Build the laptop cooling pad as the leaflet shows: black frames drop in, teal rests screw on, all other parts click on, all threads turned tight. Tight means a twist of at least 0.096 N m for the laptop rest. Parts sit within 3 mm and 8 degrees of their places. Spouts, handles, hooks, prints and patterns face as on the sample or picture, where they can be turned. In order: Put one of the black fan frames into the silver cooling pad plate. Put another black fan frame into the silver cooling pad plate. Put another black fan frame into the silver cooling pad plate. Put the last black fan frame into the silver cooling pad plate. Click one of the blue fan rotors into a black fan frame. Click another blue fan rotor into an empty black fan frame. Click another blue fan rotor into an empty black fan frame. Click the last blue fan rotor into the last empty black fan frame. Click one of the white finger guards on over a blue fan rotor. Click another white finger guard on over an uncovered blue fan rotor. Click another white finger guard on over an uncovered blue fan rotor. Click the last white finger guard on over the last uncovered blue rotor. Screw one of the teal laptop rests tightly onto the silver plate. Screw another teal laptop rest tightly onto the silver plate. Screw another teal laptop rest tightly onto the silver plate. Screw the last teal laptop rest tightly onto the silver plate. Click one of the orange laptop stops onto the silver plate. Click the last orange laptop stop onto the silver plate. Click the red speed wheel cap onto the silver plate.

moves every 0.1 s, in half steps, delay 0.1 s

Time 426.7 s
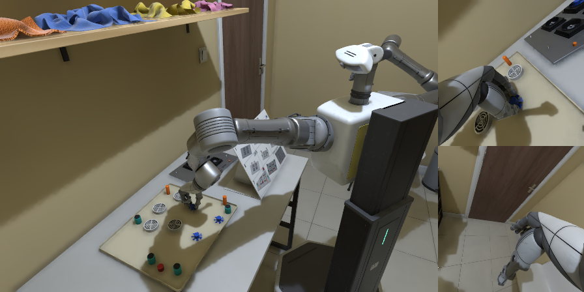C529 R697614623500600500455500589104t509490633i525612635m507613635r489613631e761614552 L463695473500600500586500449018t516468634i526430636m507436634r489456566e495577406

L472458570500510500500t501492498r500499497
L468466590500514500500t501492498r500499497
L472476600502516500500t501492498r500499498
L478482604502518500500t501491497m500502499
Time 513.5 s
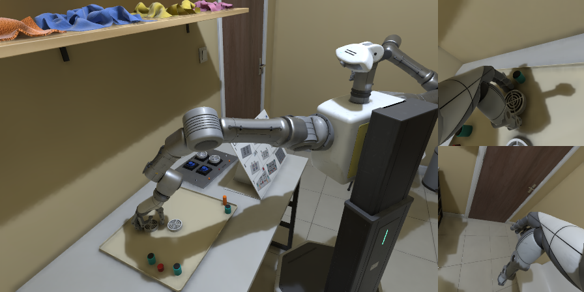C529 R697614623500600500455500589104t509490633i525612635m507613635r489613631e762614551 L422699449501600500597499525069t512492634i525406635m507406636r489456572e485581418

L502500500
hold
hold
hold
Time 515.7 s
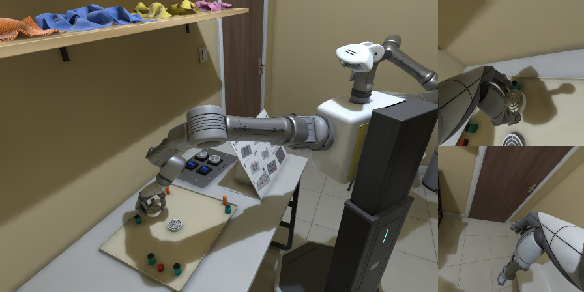C529 R697614623500600500455500589104t509490633i525612635m507613635r489613631e762614551 L425686461500600500597500526052t513484634i526415635m507415635r489455561e488578415

L530482600500498500500t500488498
L532490600500498500500t500488499
L532494602500496500500t500488499
L532498600t500488499
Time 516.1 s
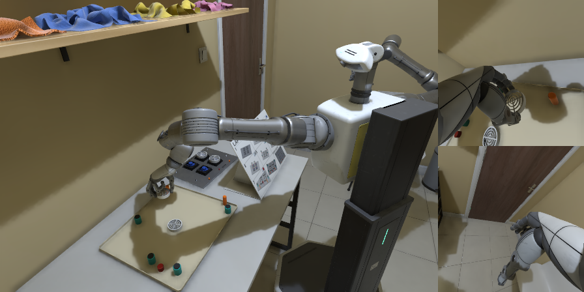C529 R697614623500600500455500589104t509490633i525612635m507613635r489613631e762614551 L432683483500600500596500528052t513484634i526415635m507415635r489453560e483581422

L530500600500498500500t500487498
L530500602500496500500t500487498
L532498602t500487498e470530584
L532498600500498500500t500488499e476524586
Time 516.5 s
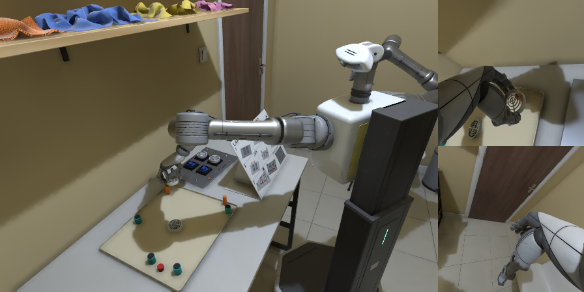C529 R697614623500600500455500589104t509490633i525612635m507613635r489613631e762614551 L438683505500600500595500531052t513483634i526415635m507415635r489453560e476589436

L530498600500498500500t500488499
L532500600500496500500t500488499
L532502600t500487498
L532502602502498500500t500487498
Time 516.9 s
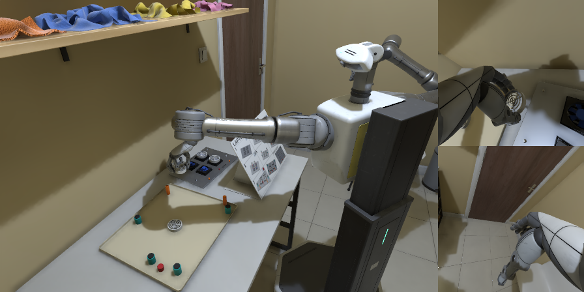C529 R697614623500600500455500589104t509490633i525612635m507613635r489613631e762614551 L445683528500600499594500533052t513484634i526415635m507415635r489453560e471594455

L530506598t500488498
L528510588t500488499
L524512574500498500500t500488499
L518516556t500488499
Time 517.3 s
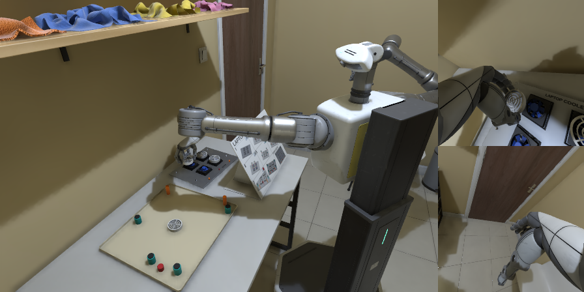C529 R697614623500600500455500589104t509490633i525612635m507613635r489613631e762614551 L452685549500600500594500534052t513484634i526415635m507415635r489453560e471600475

L512520538t500487498
L506518520t500487498
L502516506t500488498
L500510498t500488498
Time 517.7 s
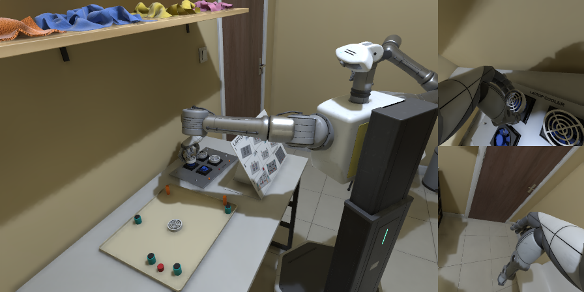C529 R697614623500600500455500589104t509490633i525612635m507613635r489613631e762614551 L454689556500600499594500535052t513483634i526415635m507415635r489453560e473605485

L500504498t500488498
Lt500488499
L502500498t500488499
Lt499488499
Lt499487498
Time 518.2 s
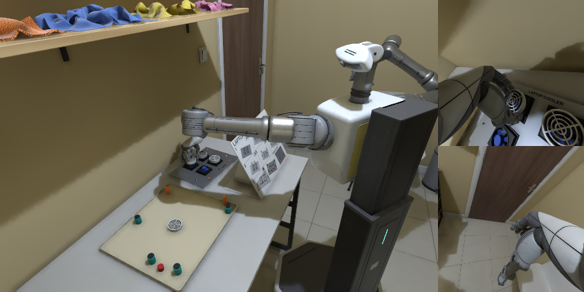C529 R697614623500600500455500589104t509490633i525612635m507613635r489613631e762614551 L454690556500600500594500535052t513484634i526415635m507415635r489453560e473606486

Lt499487498
Lt499487498
L498498498t499488499
L498498496t499488499
Lt499488498
Lt499487498
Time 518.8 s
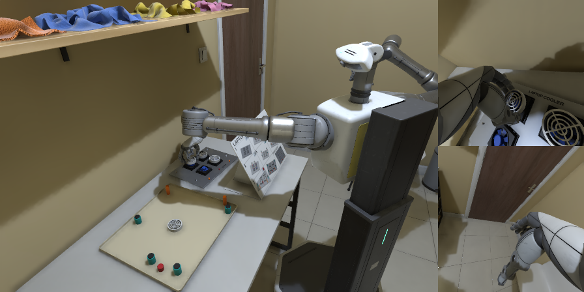C529 R697614623500600500455500589104t509490633i525612635m507613635r489613631e762614551 L454690556500600500594500535052t513484634i526415635m507415635r489453560e473606485

Lt499487498
Lt499488498
L500500498t499488498
L500502498t499488498
L500506498t499488499
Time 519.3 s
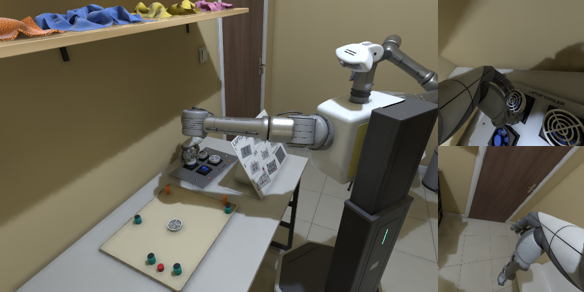C529 R697614623500600500455500589104t509490633i525612635m507613635r489613631e762614551 L454691556500600500594500535052t513484634i526415635m507415635r489453560e473606485

L500510498t499488499
L500510500t499488499
L500508500t499487498m500505499
L500506498t499487498
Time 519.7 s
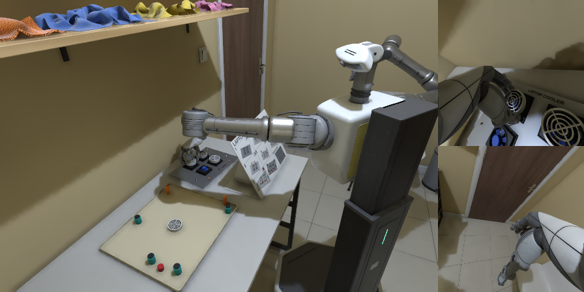C529 R697614623500600500455500589104t509490633i525612635m507613635r489613631e762614551 L454693556500600500594500535052t513484634i526415635m507415635r489453560e473607486

L500504496t499487498
L500504498t499488498
L500502498t499488498
Lt499488499m500506499
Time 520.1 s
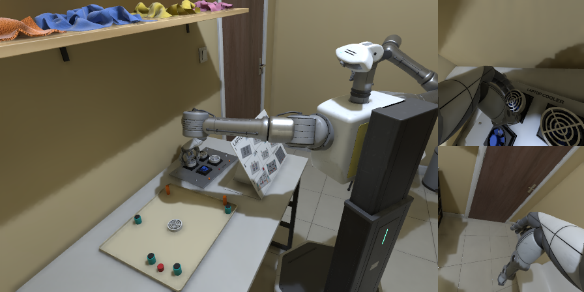C529 R697614623500600500455500589104t509490633i525612635m507613635r489613631e762614551 L454694556500600500594500535052t513483634i526415635m507415635r489453560e473608486

Lt499488499
Lt499488499
Lt499488498
Lt499488498
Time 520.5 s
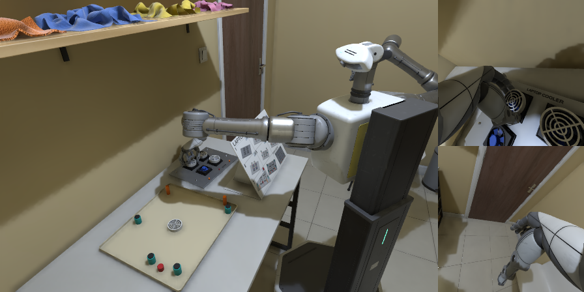C529 R697614623500600500455500589104t509490633i525612635m507613635r489613631e762614551 L454694556500600500594500535052t513483634i526415635m507415635r489453560e473608486

Lt499494500i500503500m500503500
Lt500500501i500501500m500501500
Lt500501500i500499500m500499500
hold
Lt500500499i500499500m500499500
Lt500501500i500498500m500498500
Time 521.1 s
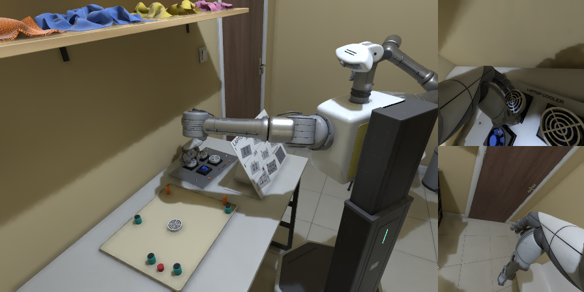C529 R697614623500600500455500589104t509490633i525612635m507613635r489613631e762614551 L454694556500600500594500535055t513485634i526414635m507413636r489453560e473608486

L500494498t499504500i500495500m500495500
L500486498t499504500i500496500
L500482498i500498500m500498500r500502504
L500482498t500501500r500503507
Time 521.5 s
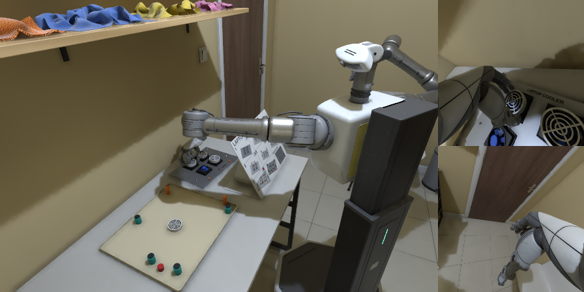C529 R697614623500600500455500589104t509490633i525612635m507613635r489613631e762614551 L454693556500600500594500535062t512488634i526410635m507409635r489453560e473607486

L500486500r500503507
Lr500501506
L500498498r500500504
Lr500500503
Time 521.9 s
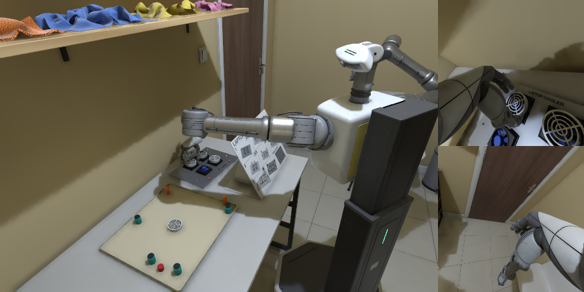C529 R697614623500600500455500589104t509490633i525612635m507613635r489613631e762614551 L453690556500600500594500535064t512489634i526409635m507409636r489456568e473606485

hold
Lt501496500i500504500m500504500
Lt501493500i500507500m500507500
Lt502490500i500510500m500510500
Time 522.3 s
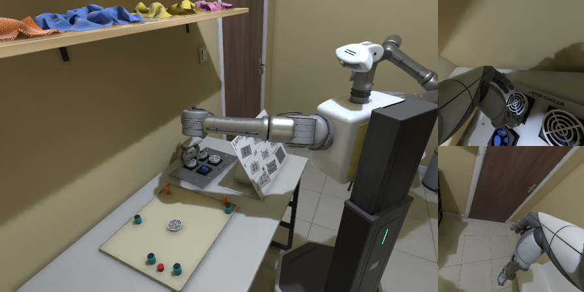C529 R697614623500600500455500589104t509490633i525612635m507613635r489613631e762614551 L453690556500600500594500535060t512488634i526411635m507411636r489456571e473606485

Lt501496500i500505500m500505500
Lt501497500i500505500m500505500
Lt500497500
hold
Lt501490499i499505500m500505499r500500499
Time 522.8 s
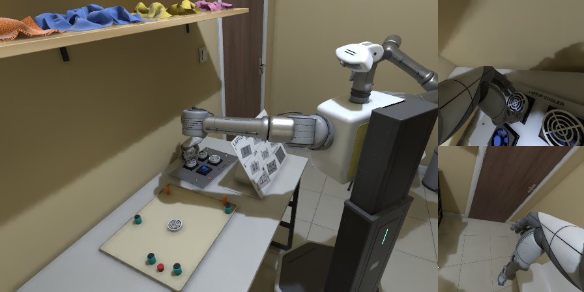C529 R697614623500600500455500589104t509490633i525612635m507613635r489613631e762614551 L453690556500600500594500535043t514480634i526420635m507420636r489456571e473606485

L500500498t500499500i499500500m501500500r500500501
L500504498i500499500m500499500
L500508498r500500501
L500512498
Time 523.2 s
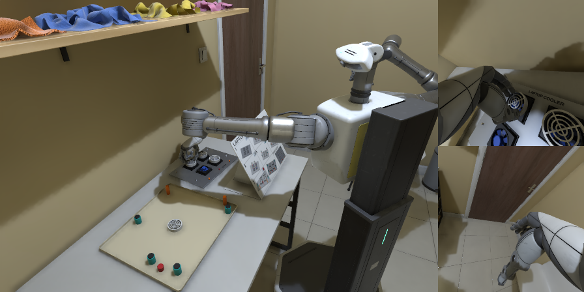C529 R697614623500600500455500589104t509490633i525612635m507613635r489613631e762614551 L453691556500600500594500535038t514476634i525422635m507422635r489456572e473606486

L500518498
L500522498
L500526498
L500530498t500503501
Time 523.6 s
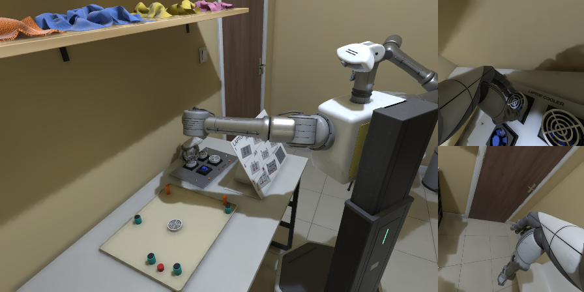C529 R698614623500600500455500589104t509490633i525612635m507613635r489613631e762614551 L454691556499600500594501535039t514476634i525421635m507421635r489456572e473607486

L500532498i501499501m500498501
L500534498m500498502
hold
hold
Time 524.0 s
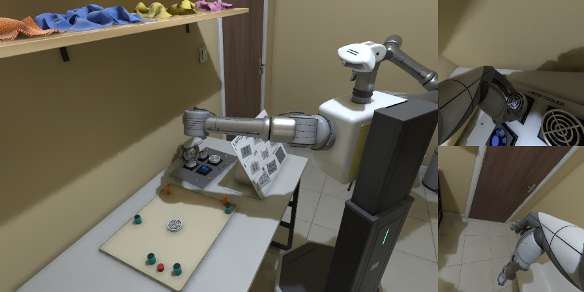C529 R698614623500600500455500589104t509490633i525612635m507613635r489613631e762614551 L453692556498600500594502535039t514477634i525422635m507422634r489456572e473607487

L500512496t499508500i502493501m501493502
L500490492t498512500i502488501m501488502
L496482470502502496500t497517500i502484501m500483502
L496476440502504498500t498511500i500488500m500483500
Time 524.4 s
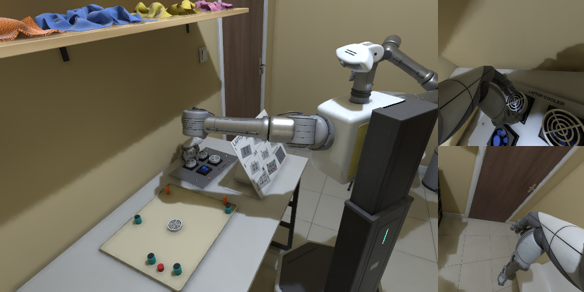C529 R697615624500600500455500589104t509490633i525612635m507613635r489613631e762614551 L453691556500600499594501534055t513485634i527413636m507414636r489456572e473606486

L498480412502506500500t499505500i499495500m499494499
L496488400500508500500m500500499
L494494398500512498500t500499500i499501500
L492498400500514498500m500502500
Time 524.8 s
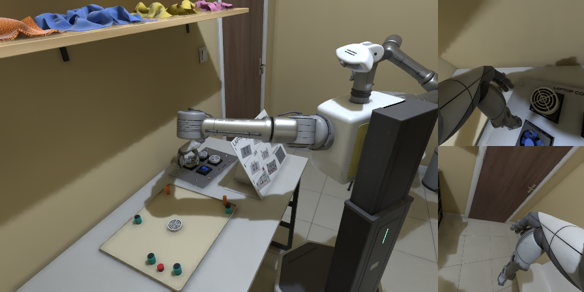C529 R697614623500600500455500589104t509490633i525612635m507613635r489613631e762615551 L452687537499600500596501529072t511493634i526405636m507405636r489456572e471600469

L492500400500514498500
L494498398498514500500
L496498396498514500500
L494498398500516500500
